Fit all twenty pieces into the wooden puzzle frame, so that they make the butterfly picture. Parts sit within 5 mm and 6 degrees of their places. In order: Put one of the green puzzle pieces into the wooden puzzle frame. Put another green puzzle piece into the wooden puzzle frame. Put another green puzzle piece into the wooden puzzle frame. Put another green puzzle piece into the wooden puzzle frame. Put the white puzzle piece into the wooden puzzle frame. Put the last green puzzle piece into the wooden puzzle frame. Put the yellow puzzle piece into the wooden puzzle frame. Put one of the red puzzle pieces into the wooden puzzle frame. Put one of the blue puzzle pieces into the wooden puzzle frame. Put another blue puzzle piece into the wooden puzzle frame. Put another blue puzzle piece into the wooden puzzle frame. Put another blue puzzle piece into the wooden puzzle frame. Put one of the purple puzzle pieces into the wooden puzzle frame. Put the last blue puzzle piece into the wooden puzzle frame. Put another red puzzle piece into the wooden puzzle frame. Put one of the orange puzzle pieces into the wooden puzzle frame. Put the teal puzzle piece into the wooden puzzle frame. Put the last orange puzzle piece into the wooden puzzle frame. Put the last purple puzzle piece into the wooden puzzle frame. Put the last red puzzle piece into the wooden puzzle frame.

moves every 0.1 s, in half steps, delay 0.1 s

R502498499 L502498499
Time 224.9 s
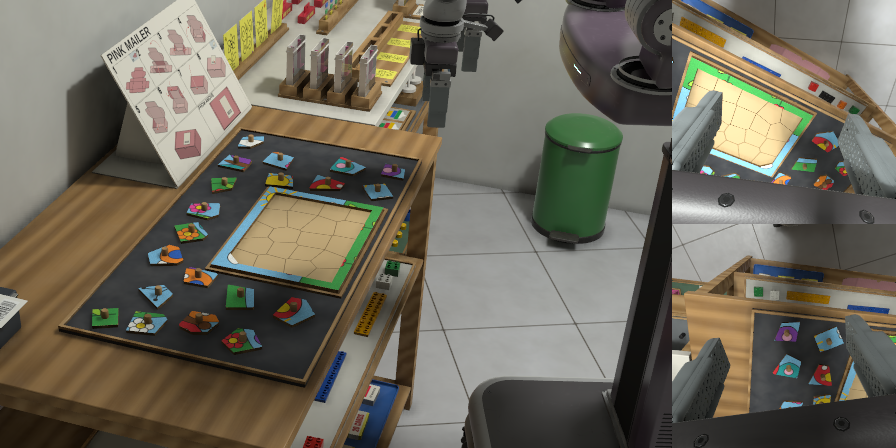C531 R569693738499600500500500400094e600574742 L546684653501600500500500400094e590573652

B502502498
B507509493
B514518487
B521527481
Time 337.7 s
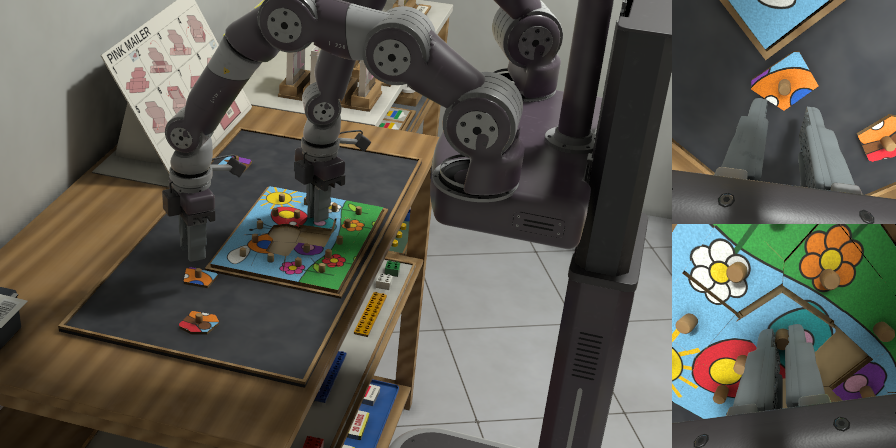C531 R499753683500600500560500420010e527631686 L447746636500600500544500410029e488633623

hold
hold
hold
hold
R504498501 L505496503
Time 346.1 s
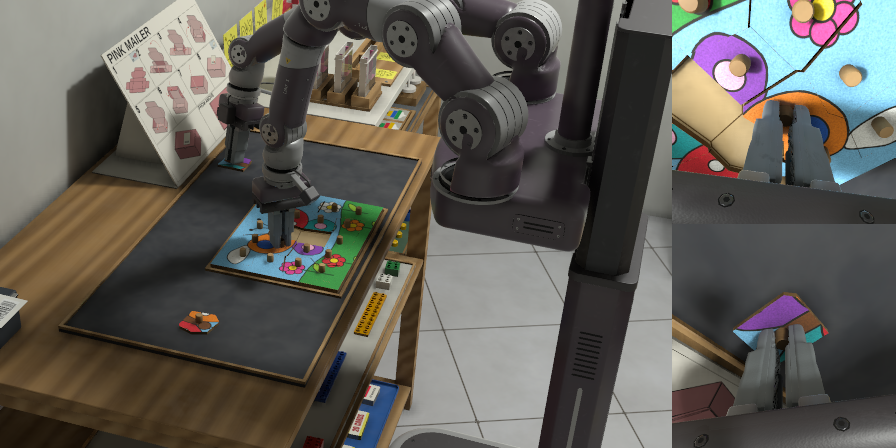C531 R455756745487598488566500425010e518666726 L484756662500600500409500459011e503633647

R501472498
R503460497
R503458497
R501470498
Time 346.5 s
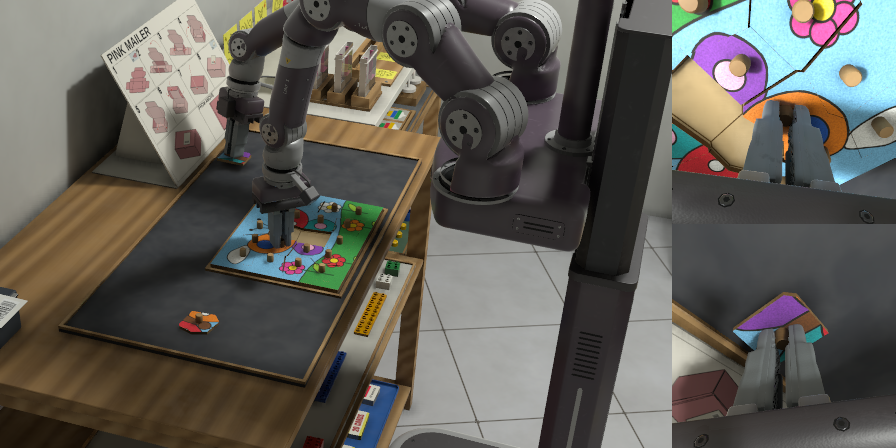C531 R455750745487598488566500424010e518659726 L484756662500600500409500459011e503633647

hold
hold
hold
L501500498500500500510
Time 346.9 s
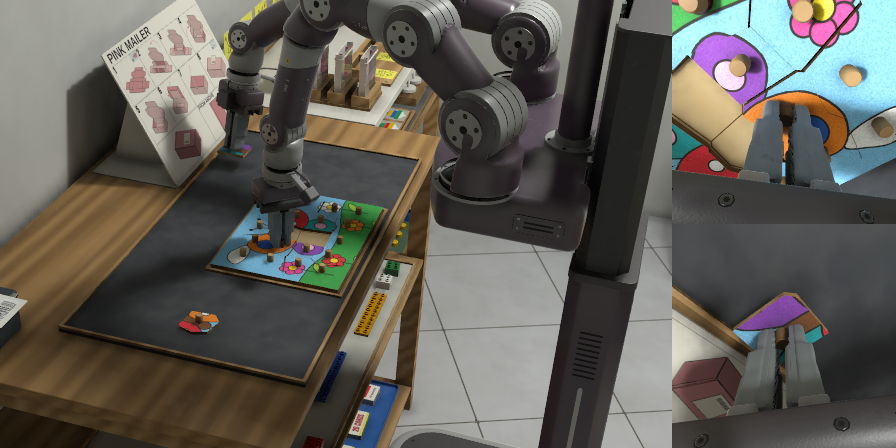C531 R455748745487598488566500425010e518658726 L484756662500600500409500459011e503633647

hold
hold
hold
R511496487500516500500 L502486499
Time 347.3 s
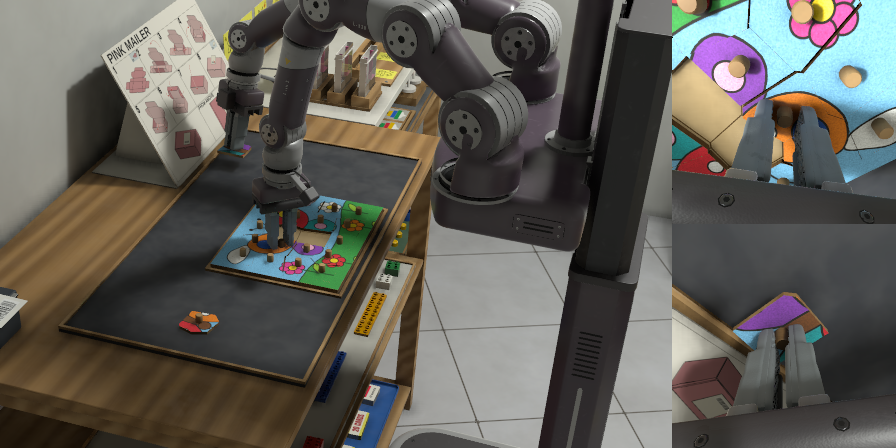C531 R455748745487598488566500425010e518658726 L484757662500600500409500459021e503633647

R524494466500540500500 L502466499
R538492442502566499500e504466484 L496460487500490500508e496466493
R548490425502584499500 L487474468500474500500
R552492417502594499500 L476488451500460500500
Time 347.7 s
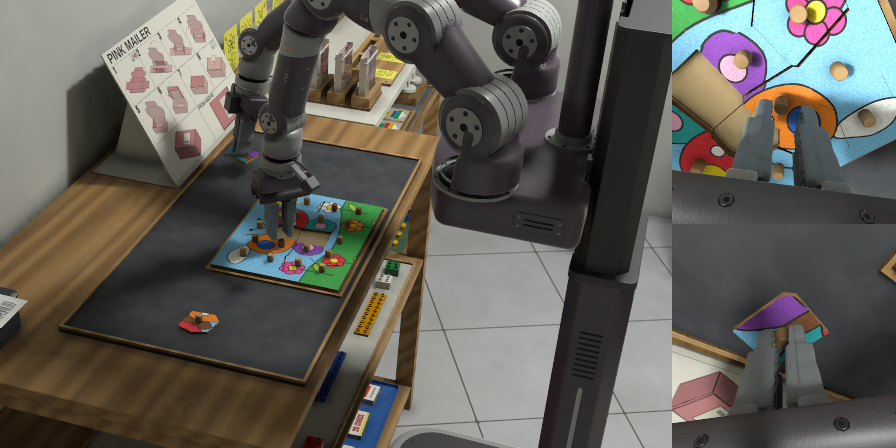C531 R461747734482598496526501403010e522645717 L482750660500600500413500451021e503627644

R555496414499598498500 L470490436500448500500
R554494417499598498500 L466486431500442500500
R550496420499596498500 L469488432500440500500
R551498422499596498500 L469488432500440500500
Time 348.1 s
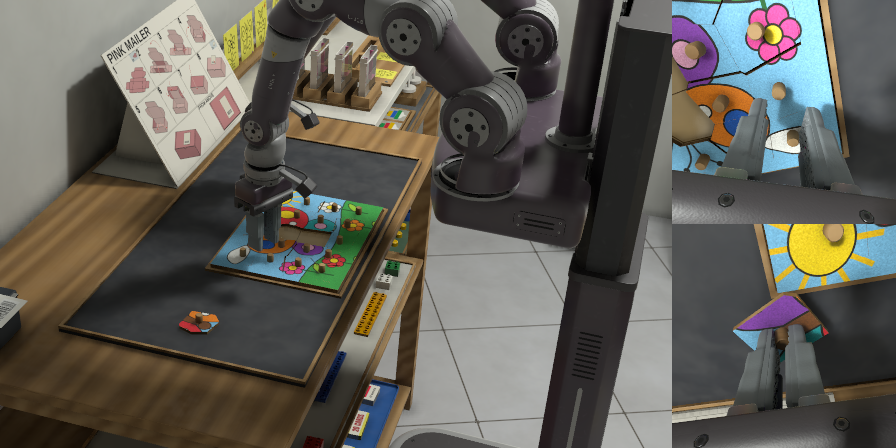C531 R472746716484598508455500411010e524635703 L475748646500600500441500420029e497625634

R553498421499598498500 L468490430498442501500
R552500419500600500500 L466490429498440501500
R552502417500600500500 L466490431499438502500
R552502419499600498500 L466492431501438502500
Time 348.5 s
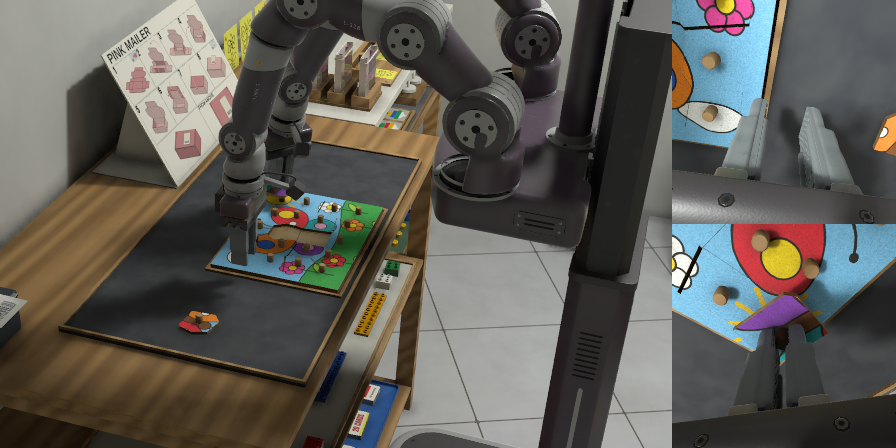C531 R482746698493598517407499464010e528634690 L467746631500600500482500402029e493624623

R552504419499602498500 L466494431500440500500
R551504422500598500500 L466496431498442501500
R549504422500594500500 L466496431498440501500
R545504431498584499500 L467496432498440501500
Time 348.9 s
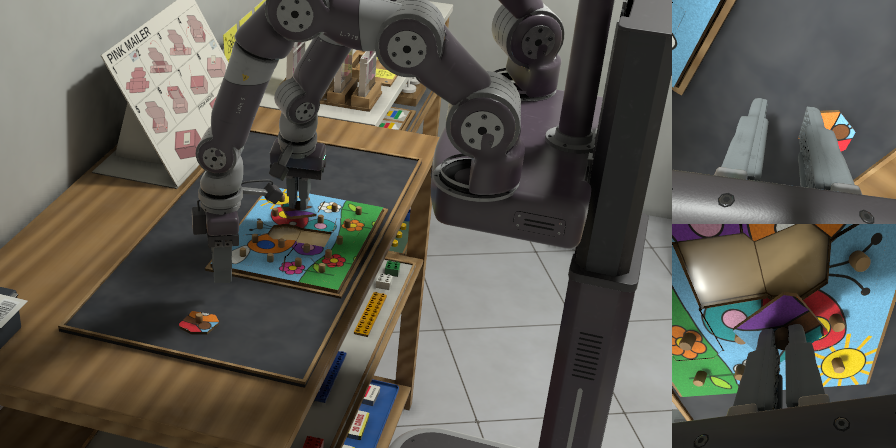C531 R492747680505598517406499535010e530635679 L459746616500600500528500404029e490626611

R537504446498568499500 L470498436498444501500
R523510464498546499500 L474498445501452502500
R512524484 L479498456501460502500
R503528497500506500500 L488498470498472501500
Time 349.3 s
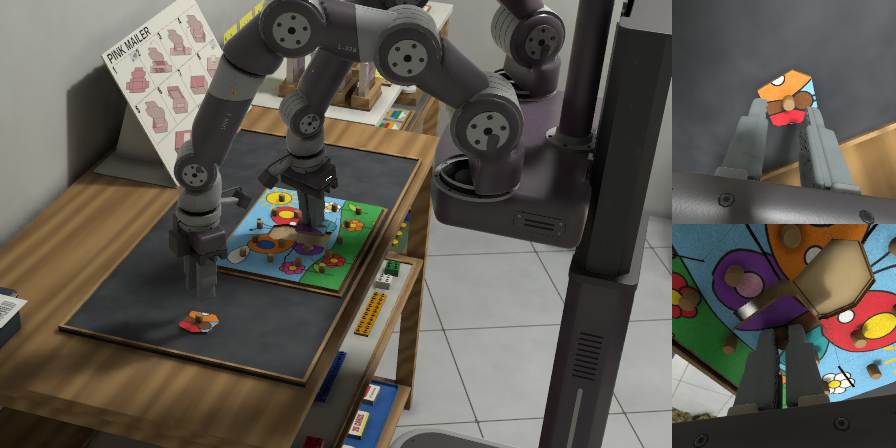C531 R497751671512598513424500565010e530637675 L452746604500600501561501421029e488628603

R501514502 L494498487
hold
hold
hold
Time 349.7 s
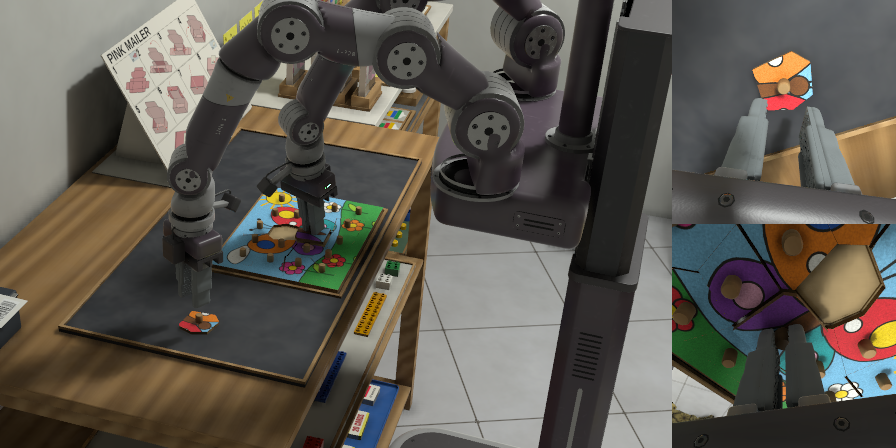C531 R497753671511598513425500566010e529639675 L451746602500600500565500424029e488628602

hold
R502500501
R501500504 L503498503
hold
hold
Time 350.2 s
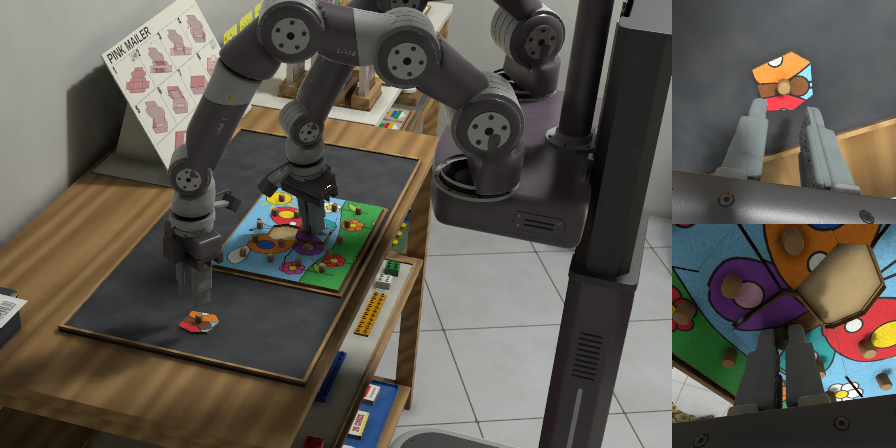C531 R497753672512598513425500566010e529639675 L452746602500600500565500424029e488628602

hold
L503510503
R502500501 L504522505
R502504501 L504528505
